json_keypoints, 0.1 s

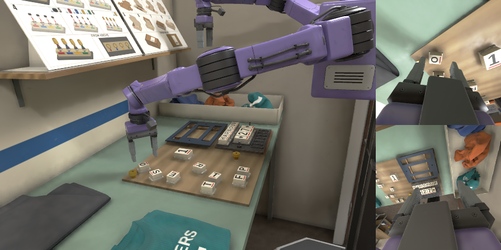R 597 -215 399, 0 0 -100, 0 -100 0, 94. L 623 299 68, 0 0 -100, -66 -75 0, 64. Base. Camera 118 952 452, 43 -84 -33, -90 -44 -5
{"right": {"points": [596.5, -214.8, 519.4, 596.5, -157.9, 399.4, 596.5, -271.9, 399.4]}, "left": {"points": [623.3, 299.6, 188.0, 595.4, 267.9, 68.2, 650.6, 331.0, 67.9]}, "base": [0.0, 0.0, 0.000]}

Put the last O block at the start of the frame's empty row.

{"right": {"points": [596.4, -215.2, 519.2, 596.4, -158.2, 399.2, 596.5, -272.2, 399.2]}, "left": {"points": [628.0, 307.1, 181.8, 602.3, 273.4, 62.0, 653.0, 340.2, 61.7]}}
